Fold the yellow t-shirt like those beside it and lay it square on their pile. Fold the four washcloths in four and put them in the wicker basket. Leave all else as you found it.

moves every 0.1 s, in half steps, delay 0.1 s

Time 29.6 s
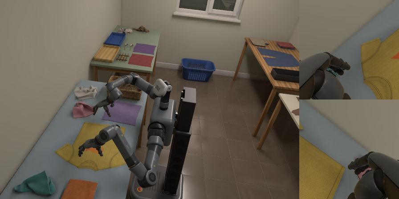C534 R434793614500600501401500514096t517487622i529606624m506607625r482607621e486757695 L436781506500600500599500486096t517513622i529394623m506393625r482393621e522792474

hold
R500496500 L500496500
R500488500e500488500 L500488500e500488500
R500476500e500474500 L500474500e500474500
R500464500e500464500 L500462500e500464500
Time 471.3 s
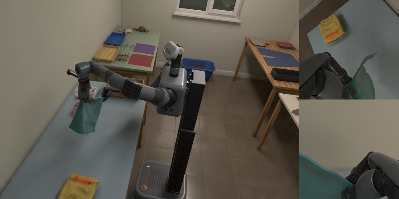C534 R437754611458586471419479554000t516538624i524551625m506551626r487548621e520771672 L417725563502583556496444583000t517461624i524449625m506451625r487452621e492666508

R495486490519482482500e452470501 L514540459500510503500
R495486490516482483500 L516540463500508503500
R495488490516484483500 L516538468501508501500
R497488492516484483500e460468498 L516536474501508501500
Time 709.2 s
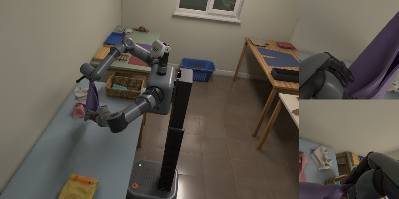C534 R417723619532588536445486582000t517543622i524553626m506542622r487547621e473665650 L421779602505547588600501495027t517475624i525432625m506432624r485431621e475708494

L495502509t501490498i500506499m500502499r500506500
L496504513t500499500i500501500m500501500r500502500
L499504513t501493499i500504499m500503500r500503500
L500502511t500503501i500498501m500501501r500497500e485494510
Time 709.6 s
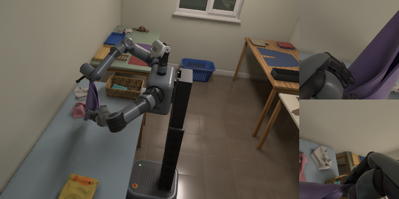C534 R417723619532588536445486582000t517543622i524553626m506542622r487547621e473665650 L420780605505547588600501495019t517470623i525435624m506433624r486436621e473709496

L500502508e486492509
L502502507i500498500e489494506
L502502504
hold
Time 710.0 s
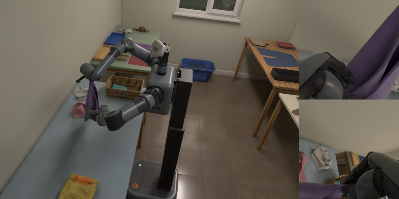C534 R417723619532588536445486582000t517543622i524553626m506542622r487547621e472665650 L421780606505547588600501494022t517472624i525434624m506434625r486433621e471707498

hold
hold
hold
hold
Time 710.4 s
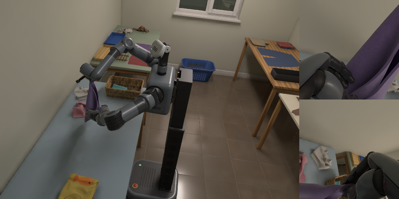C534 R417723619532588536445486582000t517543622i524553626m506542622r487547621e472665650 L420781606505547588600501495022t517472624i525434624m506434625r486433621e471707498

hold
hold
hold
hold
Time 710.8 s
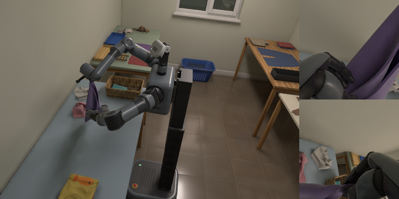C534 R417723619532588536445486582000t517543622i524553626m506542622r487547621e472665650 L420781606505547588600501495022t517472624i525434624m506434625r486433621e471707498

hold
hold
hold
hold
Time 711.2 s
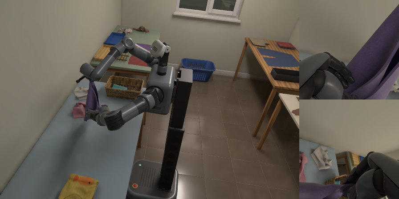C534 R417723619532588536445486582000t517543622i524553626m506542622r487547621e472665650 L420781606505547588600501495022t517472624i525434624m506434625r486433621e471707498

hold
hold
hold
hold
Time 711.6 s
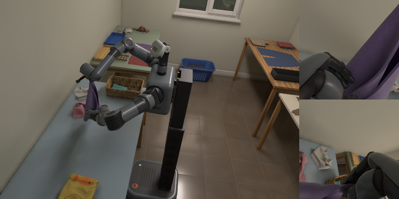C534 R417723619532588536445486582000t517543622i524553626m506542622r487547621e472665650 L420781606505547588600501495022t517472624i525434624m506434625r486433621e471707498

hold
hold
hold
hold
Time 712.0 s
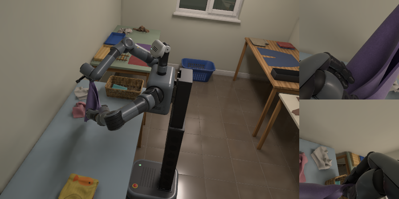C534 R417723619532588536445486582000t517543622i524553626m506542622r487547621e472665650 L420781606505547588600501495022t517472624i525434624m506434625r486433621e471707498

hold
hold
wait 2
Lt500494500i500504501m500506500r501506500
hold
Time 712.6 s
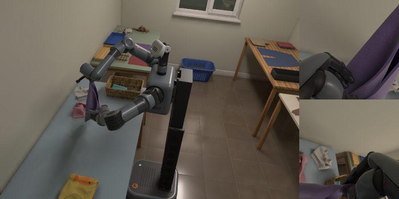C534 R417723619532588536445486582000t517543622i524553626m506542622r487547621e472665650 L420781606505547588600501495022t517472624i525434624m506434625r486434621e471707498

Lt500494500i500505500m500506500r501506500
Lt500495500i499507500m500506500r501506500
Lt500495500i499507500m500506500r501506500
Lt500495500i499507500m500506500r501506499
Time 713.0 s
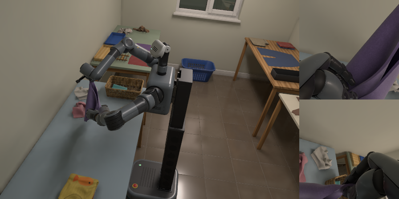C534 R417723619532588536445486582000t517543622i524553626m506542622r487547621e472665650 L420781606505547588600501495007t517465624i525441625m506442625r486442621e471707498

Lt500495499i499507499m500506499r501506499
Lt500494500i499508499m500506500r500506500
Lt500493499i499508498m500506499
Lt500490497m500503498r500504500
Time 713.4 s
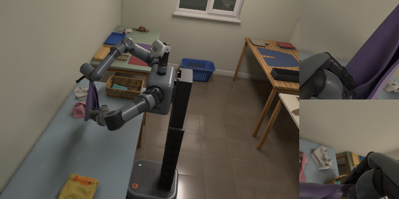C534 R417723619532588536445486582000t517543622i524553626m506542622r487547621e472665650 L420781606505547588600501495000t517464625i524446626m506448626r487449621e471707498

Lt502477491i499514494m500507496
Lt504465485i498519492m500510495
Lt505463483i498520491m500510495
hold
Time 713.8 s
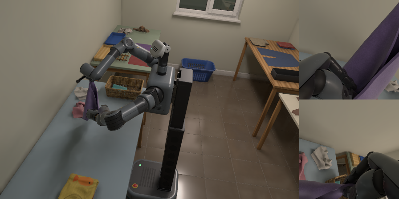C534 R417723619532588536445486582000t517543622i524553626m506542622r487547621e472665650 L420781606505547588600501495000t516464625i524449625m506452624r487452621e471707498

hold
hold
Lt505464484
hold
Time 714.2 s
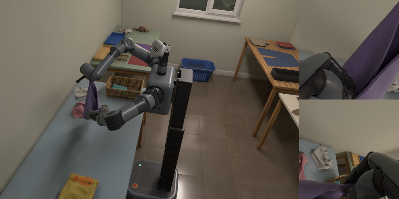C534 R417723619532588536445486582000t517543622i524553626m506542622r487547621e472665650 L420781606505547588600501495000t516463625i524448625m506452624r487453621e471707498

hold
hold
hold
hold
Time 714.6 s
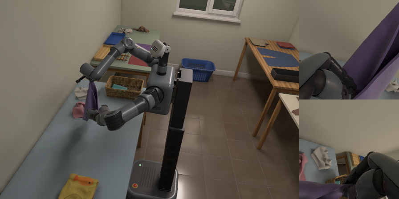C534 R417723619532588536445486582000t517543622i524553626m506542622r487547621e472665650 L420781606505547588600501495000t515463625i524448625m506452624r487453621e471707498

hold
hold
hold
hold
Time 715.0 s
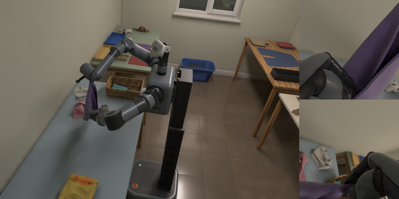C534 R417723619532588536445486582000t517543622i524553626m506542622r487547621e472665650 L420781606505547588600501495000t515463625i524448625m506452624r487453621e471707498

hold
hold
L500498494
L498496484
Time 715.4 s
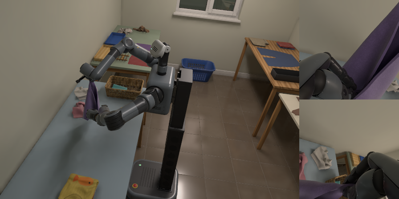C534 R417723619532588536445486582000t517543622i524553626m506542622r487547621e472665650 L420780606505547588600501495000t515463625i524448625m506452624r487453621e471707497

L497494477
L496494475
L496494472
L496496472
